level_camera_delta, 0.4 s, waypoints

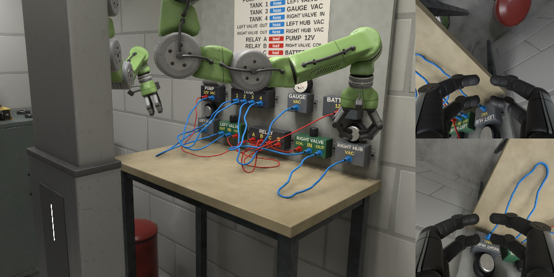R 407 228 1050, 6 98 20, -94 0 33, 14, tips 18 -15 131, 18 15 131, -18 16 131, -18 -15 131. L -218 260 1674, 29 96 2, -6 0 100, 14, tips 19 15 130, 18 -15 130, -18 -15 130, -18 15 130. Base. Camera 395, 0 21 98, 100 0 0

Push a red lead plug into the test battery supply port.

R521533444510475497499t500500500i500500500m500500500r500500500 L499500499500500500499t500500500i500500500m500500500r500500500 B500500500
